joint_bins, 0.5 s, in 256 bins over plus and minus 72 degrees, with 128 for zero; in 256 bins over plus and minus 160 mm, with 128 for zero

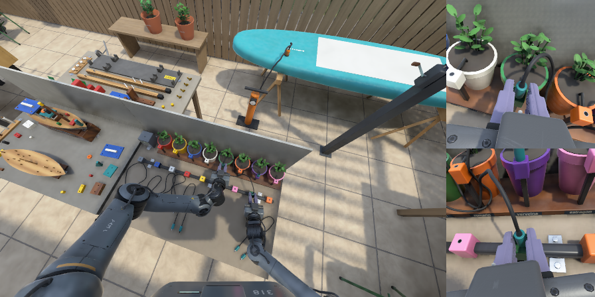R joints -22 17 -47 85 50 -6 24, 321 -170 58, 86 -10 -50, -12 -99 0, 18. L joints 44 15 -120 79 49 -56 70, 476 0 131, 85 -15 -50, -17 -99 1, 20. Torso joints 622. Base. Head 0 66. Camera 220 0 952, 41 0 -91, 0 -100 0

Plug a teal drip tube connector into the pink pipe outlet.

126 130 128 133 128 125 126 81 129 130 127 133 130 126 126 82 128 128 128 128 128 128
